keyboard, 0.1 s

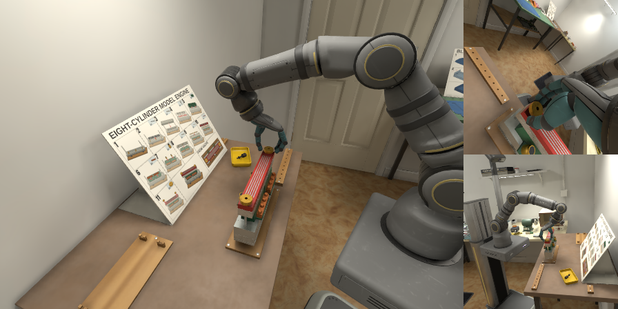R 103 351 575, 0 100 0, 99 0 -13, 33, tips 12 16 104, 20 62 105, 6 62 105. Base. Camera 521, -1 54 84, 100 1 0

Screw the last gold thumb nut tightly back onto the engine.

> q13
